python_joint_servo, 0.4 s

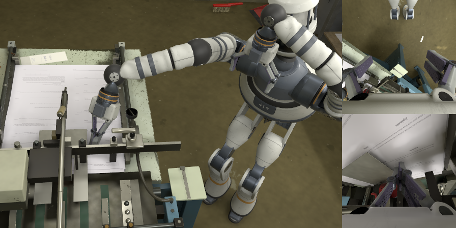R joints 146 -5 -47 65 77 -56 -69, 649 -348 838, 54 12 -84, -22 97 -1, 0. L joints 165 3 101 76 -43 -110 86, 278 -35 1068, 0 0 -100, 0 100 0, 120. Torso joints 344. Camera 1240 228 1863, -61 -33 -72, -58 80 13
right.servo_j([2.554, -0.085, -0.827, 1.142, 1.346, -0.973, -1.209])
right.gripper.move(0.000)
left.servo_j([2.886, 0.059, 1.756, 1.334, -0.756, -1.912, 1.508])
left.gripper.move(0.120)
torso.move(0.344)

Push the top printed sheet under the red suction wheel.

right.servo_j([2.562, -0.098, -0.816, 1.173, 1.352, -0.964, -1.221])
left.servo_j([2.886, 0.058, 1.755, 1.331, -0.757, -1.914, 1.507])
